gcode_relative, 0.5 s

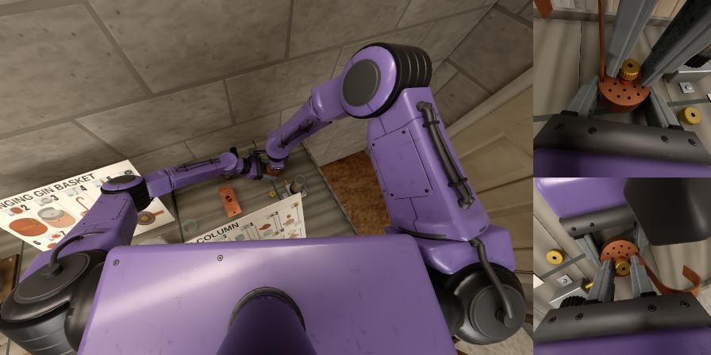R 474 -49 74, 16 2 -99, 98 9 16, 27. L 476 -41 24, 9 -85 -51, -99 -10 0, 66. Base. Head -2 66. Camera 110 -2 753, 41 -2 -91, -4 -100 0

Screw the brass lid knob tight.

T1 G91 G1 X-4.2 Y-1.0 Z11.6 A-1.0 B0.3 C4.9 S27.0
T2 G91 G1 X0.0 Y0.0 Z0.0 A0.0 B0.0 C0.0 S59.9
